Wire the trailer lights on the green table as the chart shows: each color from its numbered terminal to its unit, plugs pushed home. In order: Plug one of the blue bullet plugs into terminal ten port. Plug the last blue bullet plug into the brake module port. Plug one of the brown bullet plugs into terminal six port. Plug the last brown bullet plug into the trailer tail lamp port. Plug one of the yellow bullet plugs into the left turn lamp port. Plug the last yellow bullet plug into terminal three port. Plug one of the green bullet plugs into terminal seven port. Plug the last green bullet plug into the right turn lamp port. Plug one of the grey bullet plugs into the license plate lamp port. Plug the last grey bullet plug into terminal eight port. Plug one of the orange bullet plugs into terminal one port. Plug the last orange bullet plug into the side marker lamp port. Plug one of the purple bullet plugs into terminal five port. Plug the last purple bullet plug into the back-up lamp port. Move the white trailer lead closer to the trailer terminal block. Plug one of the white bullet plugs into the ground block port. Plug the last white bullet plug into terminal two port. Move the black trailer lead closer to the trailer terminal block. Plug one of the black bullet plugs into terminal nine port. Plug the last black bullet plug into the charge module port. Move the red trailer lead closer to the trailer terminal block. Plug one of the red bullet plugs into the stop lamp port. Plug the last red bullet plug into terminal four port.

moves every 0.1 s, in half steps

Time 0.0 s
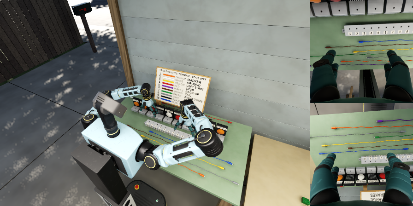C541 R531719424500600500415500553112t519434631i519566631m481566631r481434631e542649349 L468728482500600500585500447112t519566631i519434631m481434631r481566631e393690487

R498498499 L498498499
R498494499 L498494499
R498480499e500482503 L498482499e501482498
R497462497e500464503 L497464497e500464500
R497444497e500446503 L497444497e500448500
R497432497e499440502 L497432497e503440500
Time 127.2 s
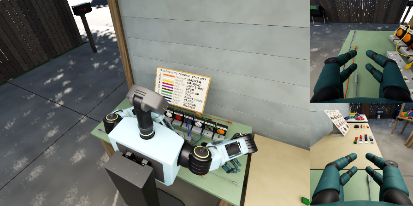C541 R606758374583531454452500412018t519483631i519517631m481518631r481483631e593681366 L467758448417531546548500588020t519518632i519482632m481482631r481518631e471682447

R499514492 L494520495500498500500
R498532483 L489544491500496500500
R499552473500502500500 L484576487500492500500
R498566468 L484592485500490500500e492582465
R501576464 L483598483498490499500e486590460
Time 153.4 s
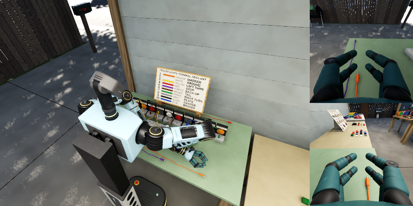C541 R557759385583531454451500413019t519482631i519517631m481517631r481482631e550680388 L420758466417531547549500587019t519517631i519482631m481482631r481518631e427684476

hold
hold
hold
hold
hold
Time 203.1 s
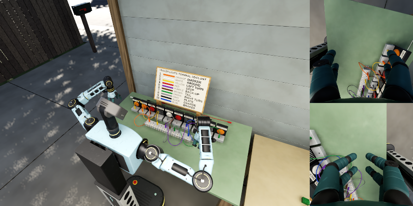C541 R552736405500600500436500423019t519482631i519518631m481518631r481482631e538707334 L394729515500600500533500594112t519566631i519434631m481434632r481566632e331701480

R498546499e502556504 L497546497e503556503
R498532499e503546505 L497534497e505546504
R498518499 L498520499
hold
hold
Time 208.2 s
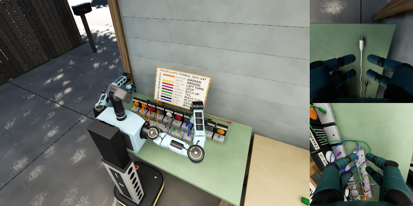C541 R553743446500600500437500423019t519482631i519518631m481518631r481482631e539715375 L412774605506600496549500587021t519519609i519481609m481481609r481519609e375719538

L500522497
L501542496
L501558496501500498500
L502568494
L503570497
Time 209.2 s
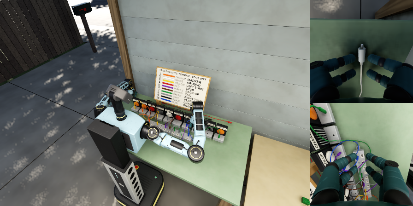C541 R553743446500600500437500423019t519482631i519518631m481518631r481482631e539715375 L412793605506600496549500587022t519519609i519481609m481481609r481519609e379726537

hold
hold
hold
Lt500495500i500504501m500505500r500495500
hold
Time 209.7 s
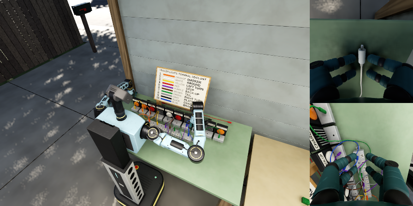C541 R553743446500600500437500423019t519482631i519518631m481518631r481482631e539715376 L412794605506600497549500587018t519517609i519483608m481482609r481517609e379727537

Lm500505500
Lt500496501i500504501m500505500r500495500
Lt500496501i500504501m500505500r500495500
Lt500496501i500504501m500505500r500495500
Lt500501500i500499500m500505500r500495500
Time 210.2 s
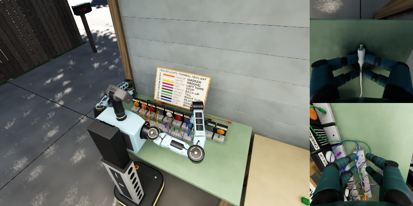C541 R553743446500600500437500423019t519482631i519518631m481518631r481482631e539715376 L412793605506600497549500587009t519512609i519487609m481490609r481510609e380727537

Li500499500m500505500r500495500
Lm500505500r500495500
Lt500499500i500501500m500500499r500500499
Lt500498499i500503499m500502497r500498497
Lt500497500i500504499m500503497r500497497
hold
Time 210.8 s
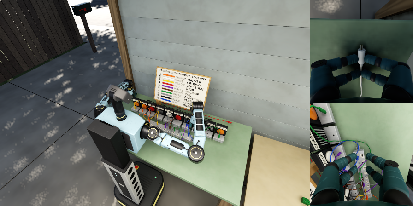C541 R553743446500600500437500423019t519482631i519518631m481518631r481482631e539715376 L412794605506600497549500587009t519512608i519487608m481492608r481507608e380727537

Lt500498499
Lt500498499
hold
hold
L498498499
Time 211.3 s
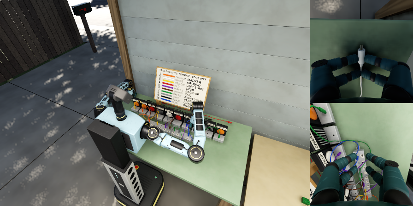C541 R553743446500600500437500423019t519482631i519518631m481518631r481482631e539715376 L412794605506600497549500587008t519512608i519488608m481493608r481507608e380727537

L498494499
L498486499
L498476499
L497456497502502501500
L494434498505504504500
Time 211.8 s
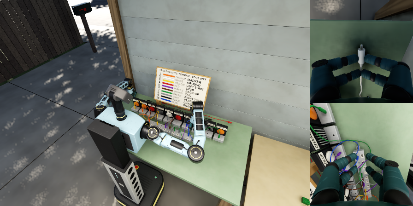C541 R553743446500600500437500423019t519482631i519518631m481518631r481482631e539715375 L412789605506600497549500587008t519512608i519488609m481493608r481507608e378725537

L490408500511512512500
L486390501518520520500
L485382503523524526500
L485382503524528527500
L485384503524528530500
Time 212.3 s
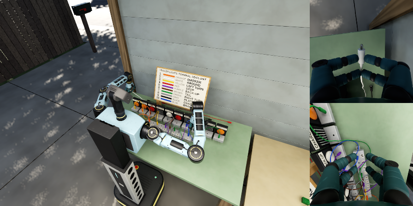C541 R553743446500600500437500423019t519482631i519518631m481518631r481482631e539715375 L410767606492599511562496579008t519512608i519488609m481493608r481507608e370717538

L483386505524528530500
L482388503526528529500
L482388503527528527500
L481390505528528526500
L482390506529530524500
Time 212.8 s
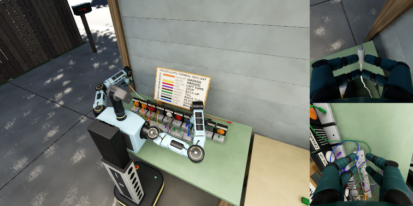C541 R553743446500600500437500423019t519482631i519518631m481518631r481482631e539715376 L406744608478592533577496564008t519512608i519488609m481493608r481507608e365708537

L481392508532530521500
L480392509532530518500
L478394511534530515500
L478394511533532514500
L478396511534532512500
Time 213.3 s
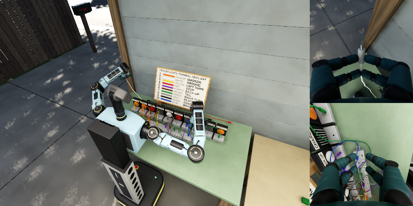C541 R553743446500600500437500423019t519482631i519518631m481518631r481482631e539715376 L402722611478578558590493544008t519512608i519488609m481493608r481507608e357702534

L477398512535532511500
L477400512536532509500
L477400512535532508500
L477400512535534508500
L476402514535534508500e456490475
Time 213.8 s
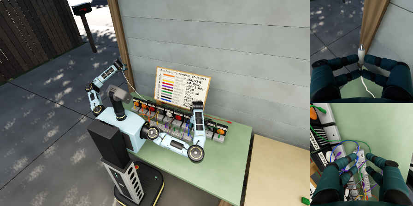C541 R553743446500600500437500423019t519482631i519518631m481518631r481482631e539715376 L398701614490560579598491519008t519512608i519488609m481493608r481507608e348700530

L476402514536534506500
L474404513535534505500
L473402511535534505500
L470402512535534505500
L466402513535534505500
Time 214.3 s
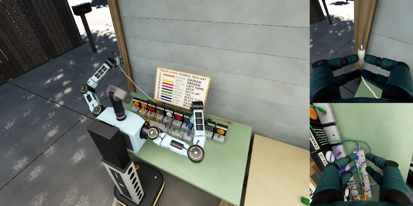C541 R553743446500600500437500423019t519482631i519518631m481518631r481482631e539715376 L394680618509539592600493493008t519512608i519488609m481493608r481507608e340699525

L463402514535536505500
L457404512530538504500
L448404510529540503500
L432408504523542500500
L415416490517540498500
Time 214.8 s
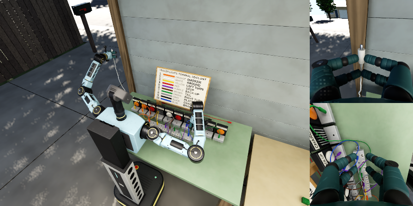C541 R553743446500600500437500423019t519482631i519518631m481518631r481482631e539715376 L384661620534522591594499465008t519512608i519488609m481493608r481507608e335699522

L412432457513534497500
L421450420508524499500
L439468388506512499500
L454482370
L465494363500498500500
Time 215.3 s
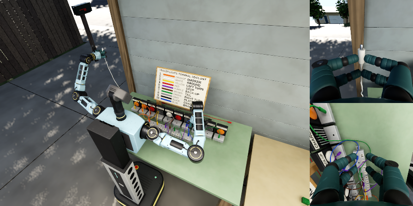C541 R552743446500600500437500423019t519482631i519518631m481518631r481482631e539715376 L370652602546517587589501454008t519512608i519488609m481493608r481507608e326702513

L470500360497496500500
L471502361497494500500
L471500361
L471502361e471532450
L474502360e477532455
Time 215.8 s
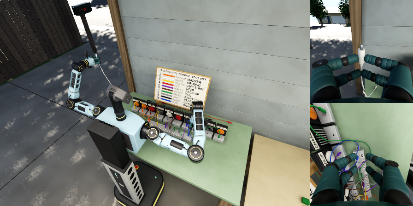C541 R553743446500600500437500423019t519482631i519518631m481518631r481482631e539715376 L364652574543516589590500457008t519512608i519488609m481493608r481507608e316709500

L474502360497504500500e485532462
L474502363497506500500e488528467
L475502369497508500500e492524475
L478502381497510503500
L481502402
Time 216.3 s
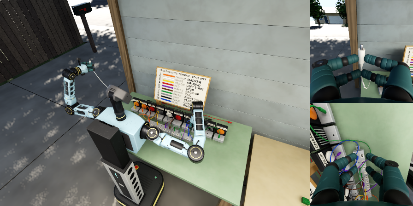C541 R552743446500600500437500423019t519482631i519518631m481518631r481482631e539715376 L359652547547516587588501453008t519512608i519488609m481493608r481507608e313716493

L488502426496506502500
L493502455497504500500
hold
hold
L500500497
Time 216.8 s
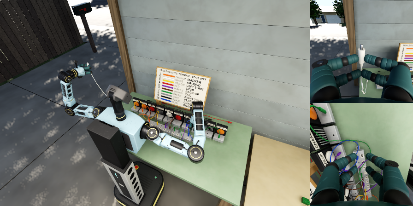C541 R553743446500600500437500423019t519482631i519518631m481518631r481482631e539715376 L358652540549517586587500450008t519512608i519488609m481493608r481507608e313717492

hold
hold
hold
hold
hold
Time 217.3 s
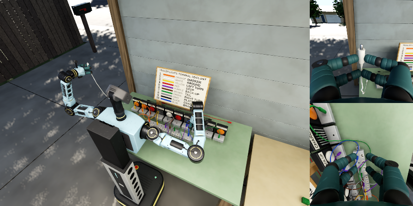C541 R553743446500600500437500423019t519482631i519518631m481518631r481482631e539715376 L358652540549518586587500450008t519512608i519488609m481493608r481507608e313717492

hold
hold
B497497500
B492491500
B484482500
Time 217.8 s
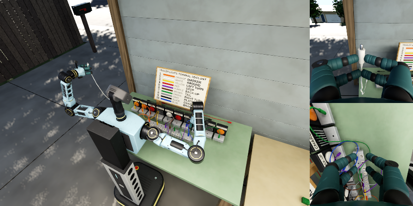C541 R553743444500600500437500423019t519482631i519518631m481518631r481482631e540715374 L358653538549518585587500450008t519512608i519488609m481493608r481507608e314717490

B477474500
B470466500
B464460500
B459454500
B456451500
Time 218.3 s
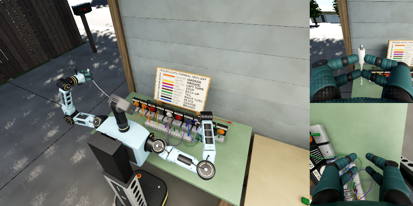C541 R562743419500600500437500423019t519482631i519518631m481518631r481482631e548715351 L367652513549518585587500450008t519512608i519488609m481493608r481507608e321717468

B454448500
B452447500
B452447500
B454448500
B456451500
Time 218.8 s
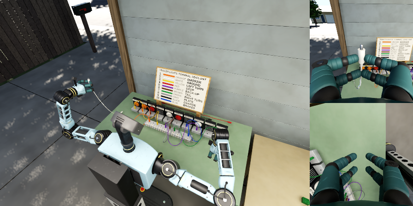C541 R574743384500600500437500423019t519482631i519518631m481518631r481482631e559715318 L379652478549517586587500450008t519512608i519488609m481493608r481507608e333717434

B460455501
B465461501
B471468500
B477475500
B485483500
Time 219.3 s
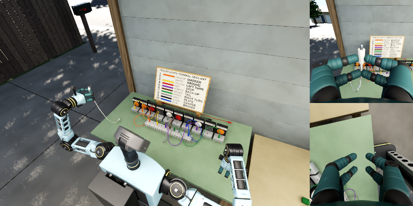C541 R581743362500600500437500423019t519482631i519518631m481518631r481482631e568715294 L387652456549517586587500451008t519512608i519488609m481493608r481507608e341717410

B493491500
hold
hold
hold
hold
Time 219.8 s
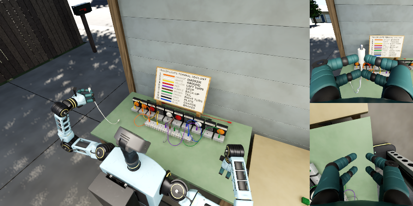C541 R582743362500600500437500423019t519482631i519518631m481518631r481482631e569715291 L387652456549518586587500451008t519512608i519488609m481493608r481507608e342717407

hold
hold
L515504494499508502500
L532508490497518503500
L551512482497532507500
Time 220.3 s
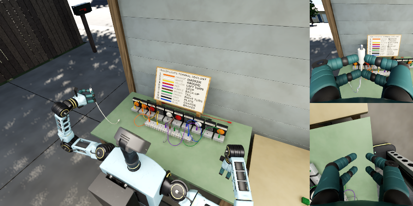C541 R582743361500600500437500423019t519482631i519518631m481518631r481482631e569715291 L390653454553519583584501446008t519512608i519488609m481493608r481506608e343717407

L566516476495540509500
L574518472494546511500
L578518473494548511500
L580518472492548509500
L580518472492548509500
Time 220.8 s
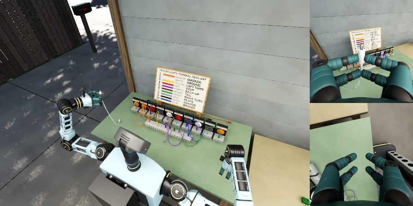C541 R582743361500600500437500423019t519482631i519518631m481518631r481482631e569715291 L406657449574527562563504423008t519512608i519488609m481493608r481506608e343715409

L580520472492548509500
L581520473494550511500
L582520472494550511500
L582522472493548512500
L585526468494548513500
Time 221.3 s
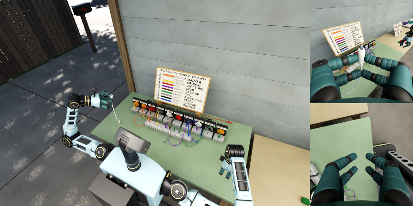C541 R582743361500600500437500423019t519482631i519518631m481518631r481482631e569715291 L423662442588536533534503406008t519512608i519488609m481493608r481506608e345712413

L586532467493546515500
L590538465493546518500
L593544462494544521500
L595554456497542526500
L596566452499538530500
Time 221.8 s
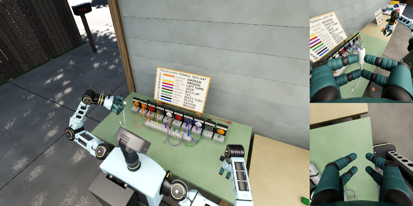C541 R582743361500600500437500423019t519482631i519518631m481518631r481482631e569715291 L442671434587549504503502400008t519512608i519488609m481493608r481506608e349705421

L594576450499532536500
L593584449501528537500e550456553
L590590447503524538500e556450551
L587594447504520539500
L586598448507518539500
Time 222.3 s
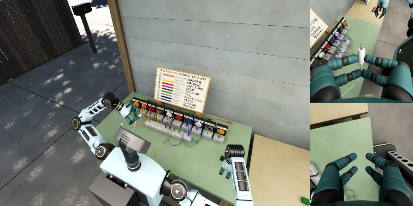C541 R582743361500600500437500423019t519482631i519518631m481518631r481482631e569715291 L461689424570571489484501401008t519512608i519488609m481493608r481506608e360696432

L585602453505516538500
L581606458507514536500
L580610462506512533500
L576612467508510532500e602466542
L575614468507508529500e607470536
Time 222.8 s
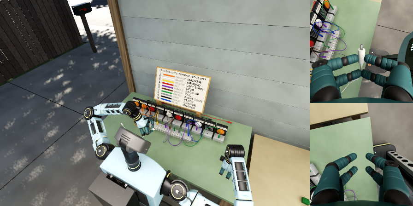C541 R582743361500600500437500423019t519482631i519518631m481518631r481482631e569715291 L478712416548587487474500403008t519512608i519488609m481493608r481506608e379688443

L572614471509508528500e613474530
L571616476508506525500e616482525
L570618477508506525500
L570618477508506525500
L569618479511506524500
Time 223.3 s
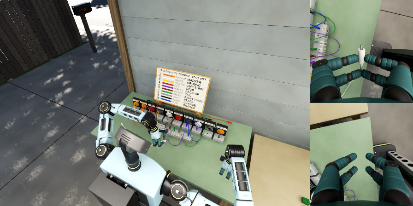C541 R582743361500600500437500423019t519482631i519518631m481518631r481482631e569715291 L492736411529595490469499405008t519512608i519488609m481493608r481506608e404684448

L570620480511508524500
L569620481511508524500
L568622483511512524500e634530478
L567622485514516524500
L567624487514520524500
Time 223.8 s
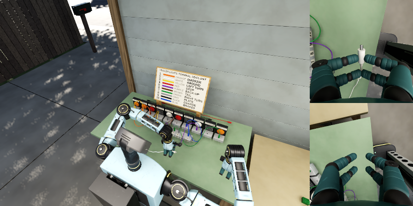C541 R582743361500600500437500423019t519482631i519518631m481518631r481482631e569715291 L507761407510599495461499408008t519512608i519488609m481493608r481506608e432689445

L564624490515522523500
L560624492514522521500
L549620494512520517500
L537612496510514513500
L520592498
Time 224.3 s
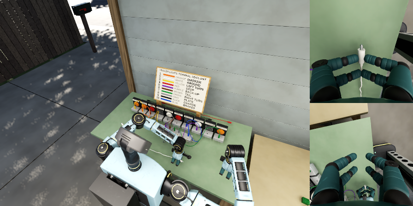C541 R582743361500600500437500423019t519482631i519518631m481518631r481482631e569715291 L517786406494600502449499414008t519512608i519488609m481493608r481506608e454703435

L508572499504504501500
L500544500
hold
Lt500501500i500500499m500498500r500503500
Lt500507501i500493500m500489501r500511501
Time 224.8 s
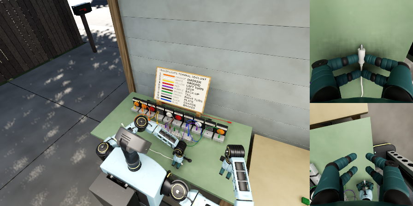C541 R582743361500600500437500423019t519482631i519518631m481518631r481482631e569715291 L518793406494600504448500415010t519513608i519487609m481492608r481507608e457708432

Lt500511501i500489500m500484501r500517501
Lt500511501i500489501m500485501r500515501
Lt500509500i500493500
Lt500506500
L498500499t500504500
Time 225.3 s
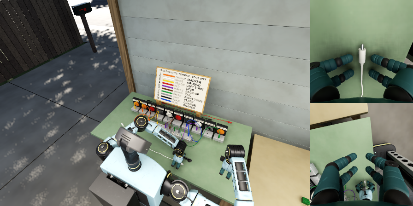C541 R582743361500600500437500423019t519482631i519518631m481518631r481482631e569715291 L518793406494600504448500415032t519525609i519476609m481477609r481524609e457708433

hold
L498496499
L497490500
L497476500t500502501
L497462500t500500501
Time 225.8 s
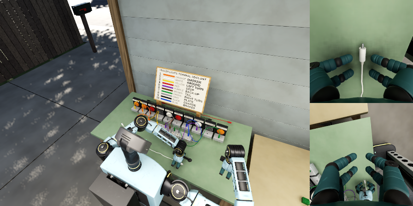C541 R582743361500600500437500423019t519482631i519518631m481518631r481482631e569715291 L518791406494600504448500415033t519525609i519476609m481476609r481524609e456707433

L498446499t500499500
L498436499
L498436499
L497446500
L497464500
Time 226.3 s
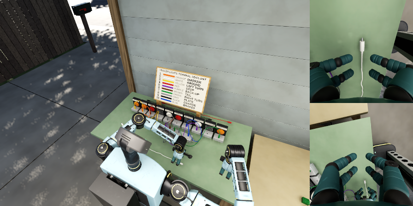C541 R582743361500600500437500423019t519482631i519518631m481518631r481482631e569715291 L518780406495600504448500415032t519524609i519476609m481476609r481524609e455702434

hold
hold
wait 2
Lt500502502i500498502m500498502r500502502
Lt500511512i500489513m500489512r500511512
Lt500524520i500474521m500474520r500526520
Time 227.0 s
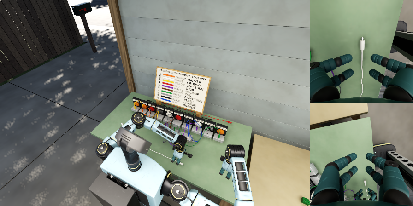C541 R582743361500600500437500423019t519482631i519518631m481518631r481482631e569715291 L518778406494600504448500415037t519527613i519473612m481474612r481526612e454701434

Lt500536519i500466520m500466520r500534520
Lt500531511i500469512m500469512r500531512
Lt500518503i500482504m500482504r500518504
Lt500507500i500490500m500489500r500510500
Lm500495499
